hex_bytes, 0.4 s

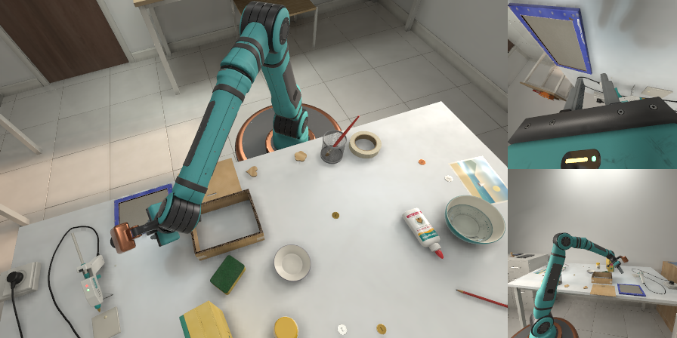R -385 779 331, -64 75 14, 34 45 -83, 31. Base. Camera 890, -8 82 56, 99 10 0

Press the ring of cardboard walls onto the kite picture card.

E8464F4B645FD079FDB85800800800
